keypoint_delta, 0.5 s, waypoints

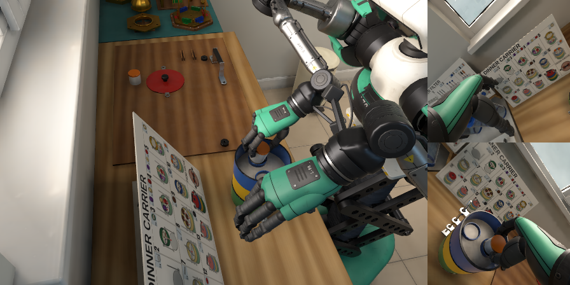R 133 646 566, -18 98 8, -92 -14 -36, 35, tips 16 21 125, 24 71 125, 6 71 125, -10 42 56, -22 42 51. L 113 487 289, 0 100 0, 98 0 18, 96, tips 15 12 123, 21 -106 124, 4 -106 125, -13 -107 122, -28 -104 102. Base. Camera 802, 2 74 67, 100 -2 0

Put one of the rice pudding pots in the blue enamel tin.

R505506498486498495513502505t501510498i499495499m500495498r500500500l501500500 L500500500 B500500500
